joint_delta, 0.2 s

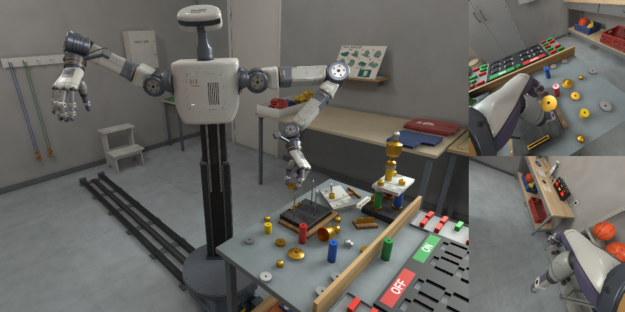R joints -8 119 22 113 100 -58 36, 501 -359 550, 0 0 -100, 100 0 0, 96, tips 15 -12 123, 21 106 124, 4 106 125, -13 107 122, -28 104 102. L joints -1 95 -57 137 -13 -51 146, 346 354 195, 25 -32 -91, -79 -62 0, 21, tips 15 -22 125, 16 -71 125, 6 -45 63, -10 -43 56, -22 -41 51. Torso joints 868. Base. Camera 1429 166 775, -92 -4 -38, -3 100 -3

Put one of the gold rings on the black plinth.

R500501500500500500500500 L489530470502453496571484t501485497i502515497m500501500r500500500l501501501 B500500500
